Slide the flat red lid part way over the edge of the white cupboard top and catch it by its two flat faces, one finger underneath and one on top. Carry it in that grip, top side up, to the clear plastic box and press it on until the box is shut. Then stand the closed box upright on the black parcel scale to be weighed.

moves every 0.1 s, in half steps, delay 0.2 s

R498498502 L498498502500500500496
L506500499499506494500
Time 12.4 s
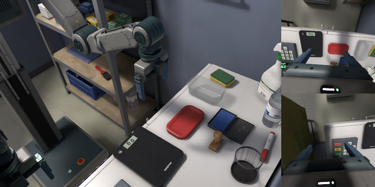C543 R417642317500600500568500574110e355621374 L498642405500600500568500574110e436622463

L520502496497514486492
R498496502 L533504493494524479500
L542504494495532473494
L546502495494538469500
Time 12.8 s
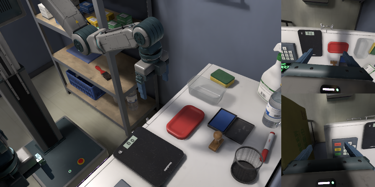C543 R417643317500600500568500574110e355622374 L500643405504600499571498571102e436622463

L544498497495540466495
L543492500497542466500
L541488502500542467495
L539486502500542467500
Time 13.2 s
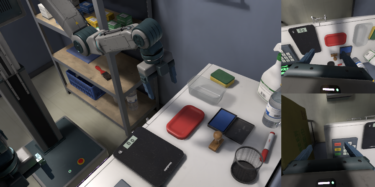C543 R417642317500600500568500574110e355621374 L507644404519598494582487556091e435624464

L537486503500542467495
L537484503500542467500
L535484503500542467495
L534482506502542469500
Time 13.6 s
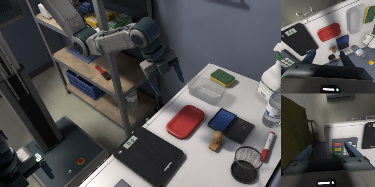C543 R417642317500600500568500574110e355621374 L514642404534593487589473536081e434627467

L533482504502542469494
L531480504502542467500
L529482502502542467495
L529480504504542467500
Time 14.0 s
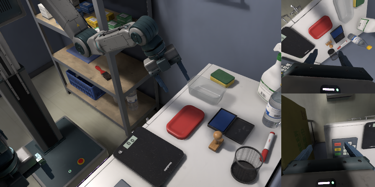C543 R417642317500600500568500574110e355621374 L519640404545587479589457515070e433630470

L529480502504542467495
L527480503504540467500
L527478503504540467495
L525478503504540467500
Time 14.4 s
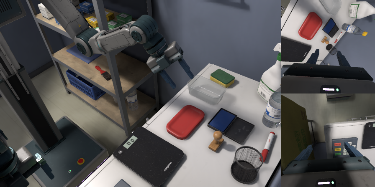C543 R417642317500600500568500574110e355621374 L524637405554578469581442494060e433633475

L525478501504540467491
L523478502503540465500
L523478502503540465500
L519480502502538467500
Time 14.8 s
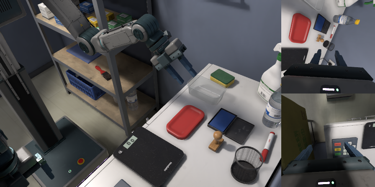C543 R417642317500600500568500574110e355621374 L529634405559569458566429476046e434635481

L517480503502534471500
L513484502502524479500
L506490501502514487500
hold
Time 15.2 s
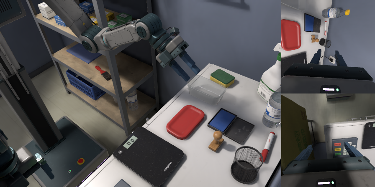C543 R417642317500600500568500574110e355621374 L532632405561560448549420465046e436636487

L498496500
hold
hold
hold
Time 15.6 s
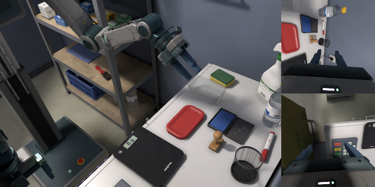C543 R417642317500600500568500574110e355621374 L533631405561558445543418461046e436636489

hold
L496496501
L494494501
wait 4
R498500500 L498500502
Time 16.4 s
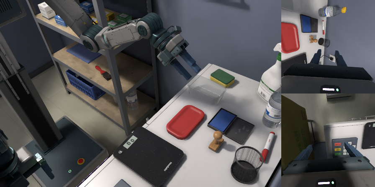C543 R417642317500600500568500574110e355621374 L532631405561558445543418461046e436636489

R498508500e502506498 L498508502e502508498
R498522500e502520498 L498520502e502522498
R496536501e502536498 L498534500e501538496
R498550500e502548498 L498548500e501548496
R498560500e500554500 L498560500e500556498
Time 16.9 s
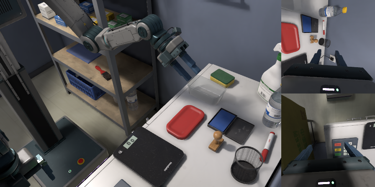C543 R417644317500600500568500574110e355623374 L532632405561557445543418461046e436638489

R498566500e500558500 L498566500e498558498
R498562502e500556500 L498564500e500558498
R498558502e502556500 L498558500e500556498
R498556502e502554498 L496554501e502556498
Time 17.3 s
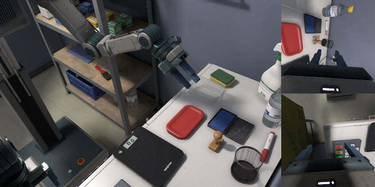C543 R417654317500600500568500574110e355631374 L533643405561558445543418461046e436646489

R496556501e502554498 L496554501e502556498
R496554501e502554498 L498554500e502556498
R498554500e502554498 L498554502e502556498
R498556500e502554498 L498554502e502556498
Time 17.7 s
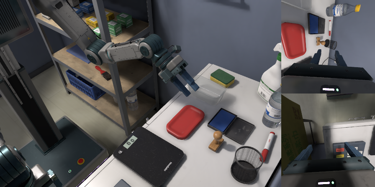C543 R417662317500600500568500574110e355640375 L532651405561557445543418461046e436655489

R498556500e502554498 L498556502e502556498
R498556502e502554498 L498556500e502556498
R498554502e502554498 L498554500e501556496
R498556502e502556498 L498554500e501556496
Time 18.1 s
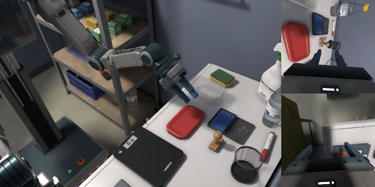C543 R417673317500600500568500574110e355649374 L532661405561557445543418461046e436664489

R498556500e502556498 L498554500e502556498
R498556500e502556498 L498556500e502558498
R498556500e502556498 L498556500e502558498
R498552500e504556497 L498552500e502558498
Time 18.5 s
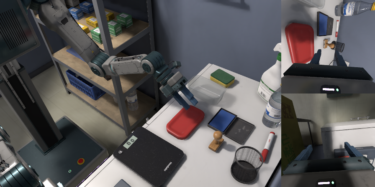C543 R417682317500600500568500574110e355658375 L532670405561557445543418461046e436673489

R498546500e503554495 L498546500e505556495
R498534500e503542495 L498534500e505544495
R498520500 L498520502e504528497
hold
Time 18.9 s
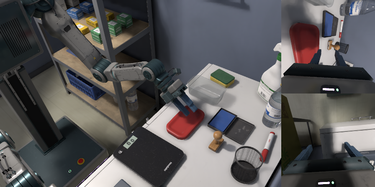C543 R417690317500600500568500574110e355668374 L532679405561557445543418461046e436683489

L496500503
hold
hold
hold
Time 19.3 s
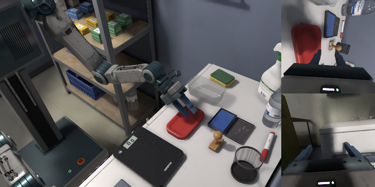C543 R417692317500600500568500574110e355671374 L532680405561557445543418461046e436686489

hold
L500508500
L500518498
L500528498
L500532498
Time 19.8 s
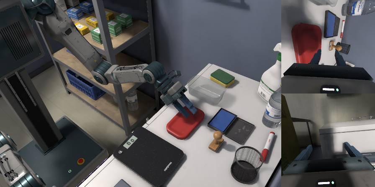C543 R417692317500600500568500574110e355671374 L533681405561557445543418461046e436686489

L500532498
L498530500
L484520513
L469512527
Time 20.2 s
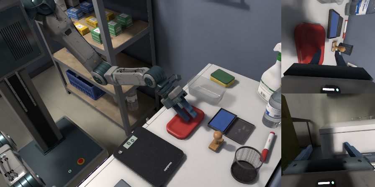C543 R417692317500600500568500574110e355671374 L533686404561558445543418461046e435687489

L457506539
L450506545500500500500
L448506547
L449504549
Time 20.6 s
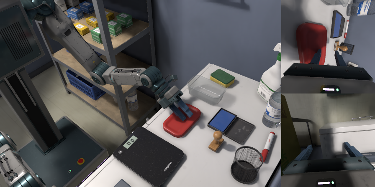C543 R417692317500600500568500574110e355671374 L528688408561557445542418462045e432690493

L449504549
L449504549
R498498502 L448506547
L452502544
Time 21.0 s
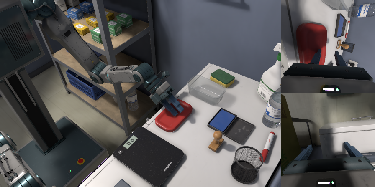C543 R417692317500600500568500574110e355671374 L521688415561556445542417462045e428695501

L462486536500500498500
L471470528497500495500
L469462529489498486500
L458462537481498477500
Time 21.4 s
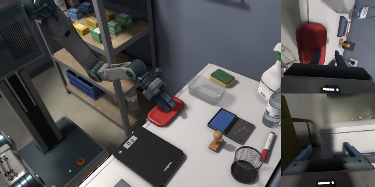C543 R417692317500600500568500574110e355671374 L514688421561556445542417462046e423698508

L445472550473496469500
L438484559469496465500
L435498562466496464500
L436514559466498462500
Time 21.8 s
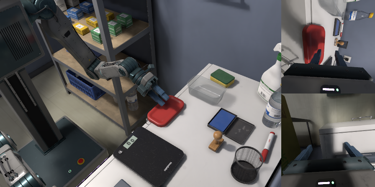C543 R417693317500600500568500574110e355671374 L509683426567546441534411469046e418701517

L446534547468500463500
L460554532471504465500
L475566517474506471500
L485568507479508476500
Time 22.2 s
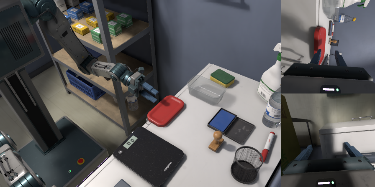C543 R417692317500600500568500574110e355671374 L499685436575518436513402488046e403704534

L490550502484506483500
L494528501
hold
hold
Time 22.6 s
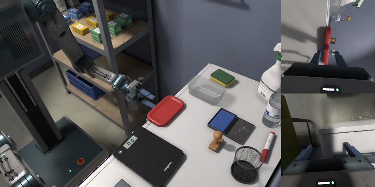C543 R417692317500600500568500574110e355671374 L497695437574501433501400499046e394705539

hold
hold
L510498490500500500493
L522496479500502500486
L531494469
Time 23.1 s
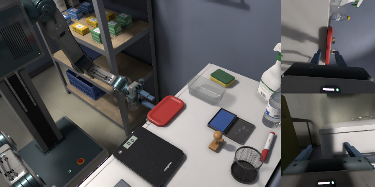C543 R417692317500600500568500574110e355671374 L497696437574499432500400500046e393705539

L533496469
L524496477500500502500
L514496487
hold
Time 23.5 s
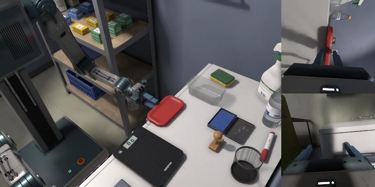C543 R417692317500600500568500574110e355671374 L500696434573499432500400500032e396706535

L500496498502500500468
hold
L498498500
hold
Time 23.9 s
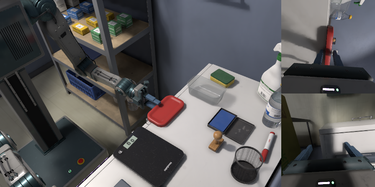C543 R417692317500600500568500574110e355671374 L503696432573500432500400500032e398706532

hold
hold
L498494500
L502476500500498500500
L507454496500496500500
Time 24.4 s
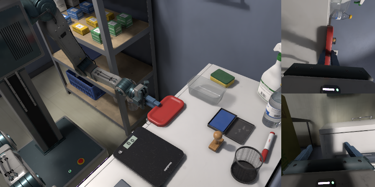C543 R417692317500600500568500574110e355671374 L503696432573500432500400499016e398706532

L523432491500486500500
L540420486502474500500
L554418485502462500500
L561418490502454498500
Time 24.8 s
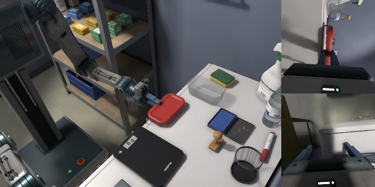C543 R417692317500600500568500574110e355671374 L504691431575501434500400499016e400706531

L565430497500450498500
L565440508498448498500
L564454516498448500500
L563464518498448500500
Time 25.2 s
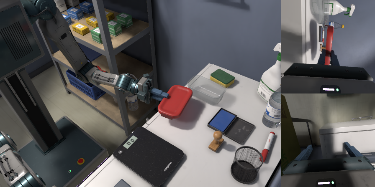C543 R417692317500600500568500574110e355671374 L512680429585501448500400498016e403706517

L563472520498446500500
L561478521500446502500
L560482523500446502500
L556486524498448502500
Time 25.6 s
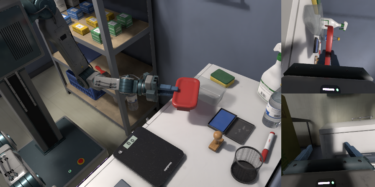C543 R417692317500600500568500574110e355671374 L524673431597501477501400499016e408704502

L554488524498448502500
L551490522497448505500
L549490523497448507500
L547492521498448509500
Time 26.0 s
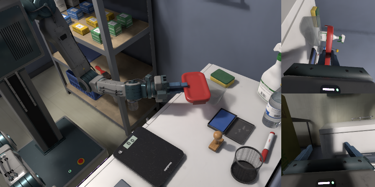C543 R417692317500600500568500574110e355671374 L533671435600502505502400500016e415699490

L545494522496450509500
L541494520494450511500
L539496521491452514500
L534496520489452516500
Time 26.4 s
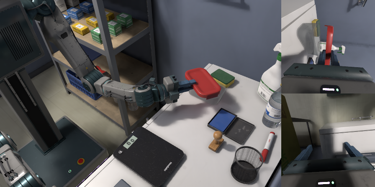C543 R417692317500600500568500574110e355671374 L540671438595506529505400502016e424690479

L530498518488454521500
L526498517486456521500
L522498516486460521500
L515498513487468519500
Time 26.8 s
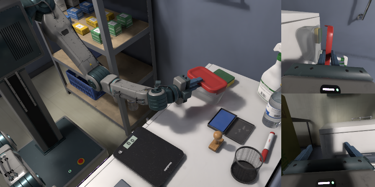C543 R417692317500600500568500574110e355671374 L547671441582516555512401510016e435678470

L508498511491478514500
hold
hold
hold
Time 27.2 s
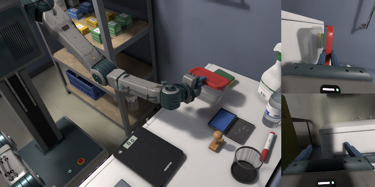C543 R417692317500600500568500574110e355671374 L551671443568528568520404520016e444665464

hold
hold
L498506500
L498518500500502498500
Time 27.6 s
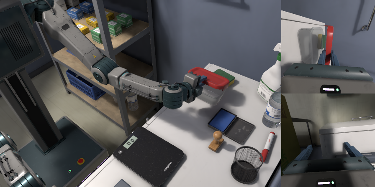C543 R417692317500600500568500574110e355671374 L551671443566530569521404521016e445663463

L496524499
L493526497
L490516492
L486508489
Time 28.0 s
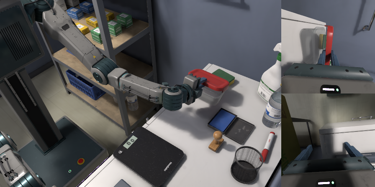C543 R417692317500600500568500574110e355671374 L551674443567529569520404521016e445664464

L485502487
L486500491504500497500
L491502494505500495500
L493502495507500493510
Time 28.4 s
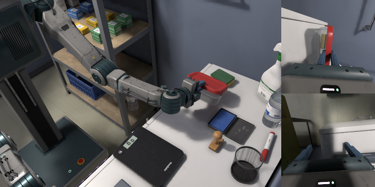C543 R417692317500600500568500574110e355671374 L550676441567529568520404521016e444664463

L494500499505500495505
L496496499
L496494501
L496494501502500498507
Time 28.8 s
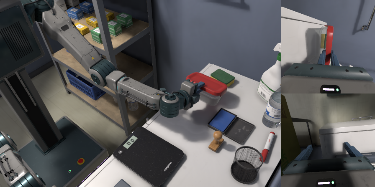C543 R417692317500600500568500574110e355671374 L549677440568525569517403518016e443665462

L489492494
L480490483
L473488477500500500500
L471486475498500500500
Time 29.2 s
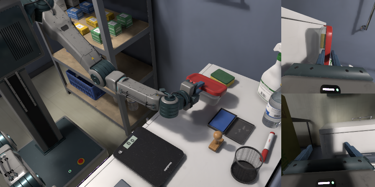C543 R417692317500600500568500574110e355671374 L548676440568524569516403517021e442665462

L480480483490500502500
L492476491480500504506
L505470503469498506500
L512470510461498508500
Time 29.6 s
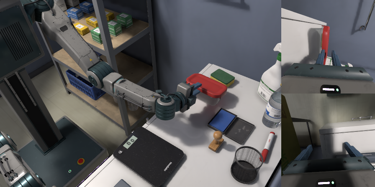C543 R417693317500600500568500574110e355671374 L544674436568526569517403520029e440665460

L515474515455498509500
L518482519453498509505
L518488521451500510500
L520494520451500510500
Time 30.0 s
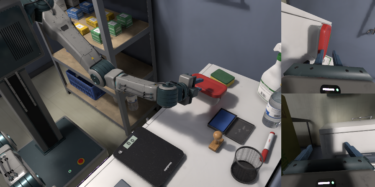C543 R417692317500600500568500574110e355671374 L546671437566542562521410539034e442664461

L521498522451500508500
L521502522451500510506
L519502523451500510500
L519502523451500510500
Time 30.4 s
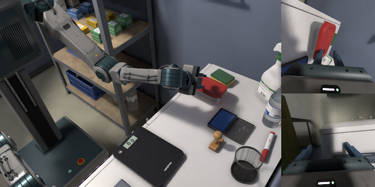C543 R417692317500600500568500574110e355671374 L550670440563560549525425561040e447664467

L519502523451500510500
L517504523451500510506
L517504523451502510500
L517504523451502510500
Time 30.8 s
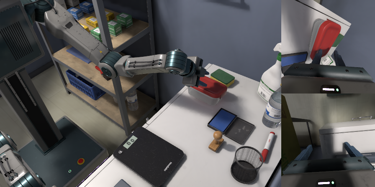C543 R417692317500600500568500574110e355671374 L553671444559574531528445579046e452664475

L514502522451502510500
L514502522449500510506
L513500522449500510500
L513500522449500510500
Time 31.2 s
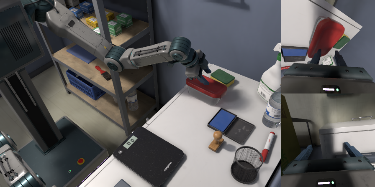C543 R417692317500600500568500574110e355671374 L556673447555583509531469590052e457665486

L511500522451502512500
L508502521451502512505
L506502519451500512500
L504502520451500512500
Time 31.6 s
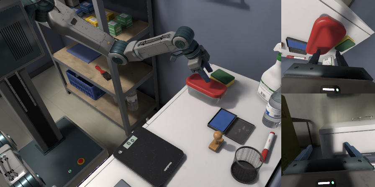C543 R417692317500600500568500574110e355671374 L558673450550585487532496595057e460665499

L501502516455500511500
L498502513463500507500
L498500509474500505500
hold
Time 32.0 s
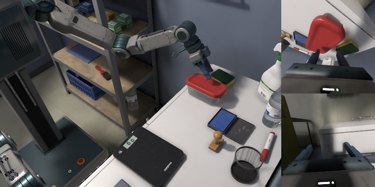C543 R417692317500600500568500574110e355671374 L559675453545582465531522592057e462665512

hold
hold
hold
hold
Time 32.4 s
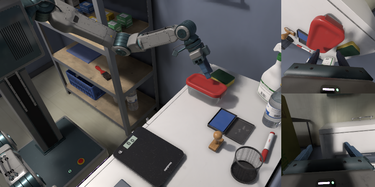C543 R417692317500600500568500574110e355671374 L559675454544580458531530590057e462665517

L498516498500502500500
L497534496
L492534489
L487522486
L482506483
